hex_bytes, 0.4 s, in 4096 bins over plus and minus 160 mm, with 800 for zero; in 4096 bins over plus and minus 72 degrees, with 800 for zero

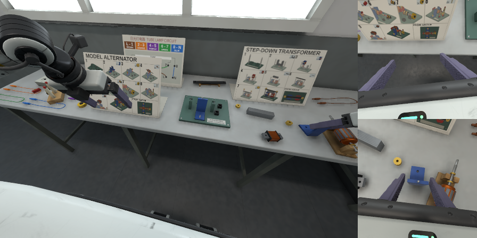R 655 428 335, 1 88 48, 100 0 -2, 70. L -258 302 345, 2 91 42, 100 0 -4, 128. Base. Head 12 48. Camera 494, 0 75 66, 100 0 0

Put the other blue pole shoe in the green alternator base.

7FD7FE804800800800C45800800800800800800000800800800800800
